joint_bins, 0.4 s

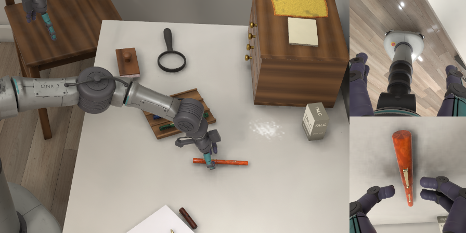R joints 84 20 -73 37 -92 53 75, 421 -506 15, 28 -28 -92, 70 71 0, 25, tips 0 -19 84, 8 17 85, -8 18 85. L joints 123 9 84 93 123 88 -8, 276 -19 218, 0 0 -100, 0 -100 0, 83, tips 0 50 96, 8 -49 97, -8 -49 97. Torso joints 212. Camera -294 -1083 1156, 48 48 -73, 73 -68 3

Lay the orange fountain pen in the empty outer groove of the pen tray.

119 133 129 115 128 124 136 76 128 127 129 128 130 128 128 129 128 128 128 128 128 128 128 128 255 128 128 128 128 128 128 128 128 128 128
